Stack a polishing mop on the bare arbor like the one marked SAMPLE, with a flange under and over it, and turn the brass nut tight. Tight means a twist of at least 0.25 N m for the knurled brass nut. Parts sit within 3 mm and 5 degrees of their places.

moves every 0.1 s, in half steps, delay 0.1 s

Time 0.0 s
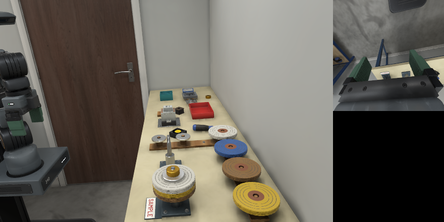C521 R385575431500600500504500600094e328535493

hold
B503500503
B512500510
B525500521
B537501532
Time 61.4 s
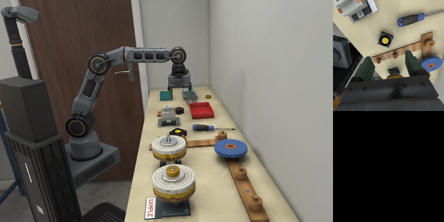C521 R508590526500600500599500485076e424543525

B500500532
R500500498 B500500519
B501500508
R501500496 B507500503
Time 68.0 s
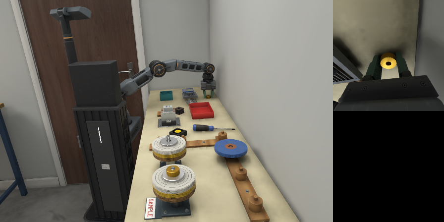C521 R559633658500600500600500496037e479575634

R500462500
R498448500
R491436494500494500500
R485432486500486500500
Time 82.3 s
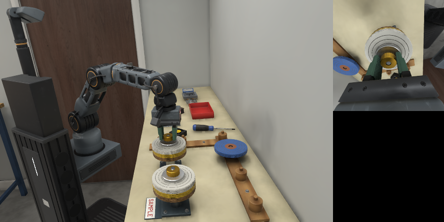C521 R494602452500600500403500525036e428554504

R500500500498614500500
R500500500500614500500
R502500500500614500500
R502500500498616500500
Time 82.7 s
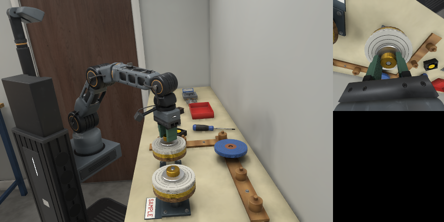C521 R494602452500600500453500588036e428554504

R502500500500616500500
R502500498500614500500
R502500498498614500500
R502500498498614500500
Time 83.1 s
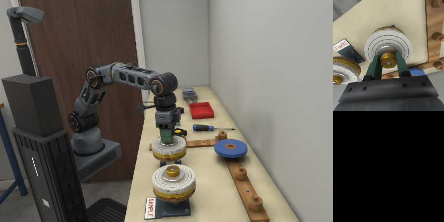C521 R494602453500600500534500594036e428554504

R500500498500614500500
R500500498500614500500
R500500498500616500500
R500500498500616500500
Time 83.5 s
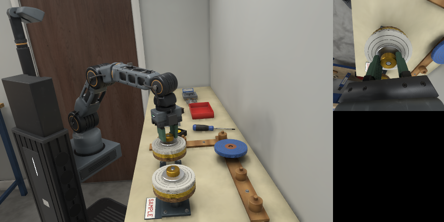C521 R494603453500600500592500539036e428554505

R500500498500614502500
R500500498500614502500
R500500498500614500500
R498500498500614500500
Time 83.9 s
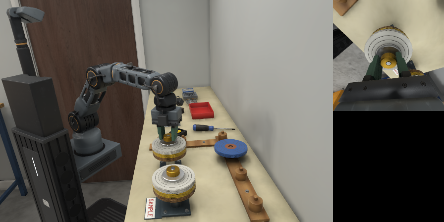C521 R494603453500600500591500458036e428554505

R498500498500614502500
R498500498500614500500
R498500498500616500500
R498500500500616500500
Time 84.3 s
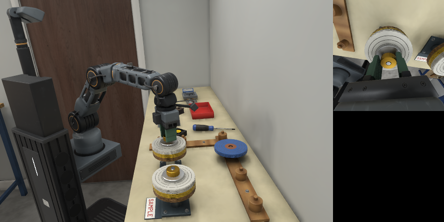C521 R494603453500600500530500405036e428554505

R498500500500608500510
R498500500500572500500
R498500500500532500500
hold
